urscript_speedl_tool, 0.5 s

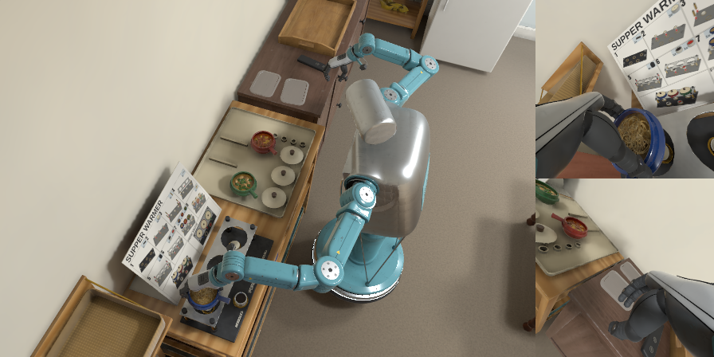R 341 1401 1514, 0 100 0, -98 0 17, 37, tips 15 21 124, 24 73 125, 7 73 125. L -170 1400 518, 0 100 0, 99 0 15, 94, tips 15 11 123, 21 -98 126, 4 -98 125. Base. Camera 1579, 2 82 57, 100 -3 0

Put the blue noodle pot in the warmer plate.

speedl(in_tool([0.000, 0.000, 0.000, 0.00, 0.00, 0.00]), a=5) # right
rq_move(156) # right
set_thumb([0.000, 0.000, 0.000]) # right
set_index([0.000, 0.000, 0.000]) # right
set_middle([0.000, 0.000, 0.000]) # right
speedl(in_tool([0.001, 0.001, 0.035, 0.00, 0.00, 0.00]), a=5) # left
rq_move(45) # left
set_thumb([0.000, 0.000, 0.000]) # left
set_index([0.000, 0.000, 0.000]) # left
set_middle([0.000, 0.000, 0.000]) # left
set_base([0.000, 0.001, 0.000])
